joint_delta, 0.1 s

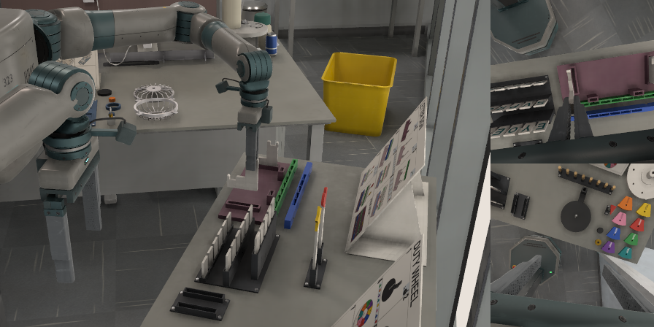R joints 104 79 -80 138 -70 103 -118, 362 -381 334, 0 0 -100, 0 -100 0, 128. L joints 83 50 -90 107 85 -86 48, 579 276 153, 0 -1 -100, 16 99 -1, 7. Torso joints 736. Base. Camera 682 -1197 921, -7 88 -46, 100 9 2

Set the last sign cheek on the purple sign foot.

R499500499501498499500500 L469505487487469530486493 B500500500
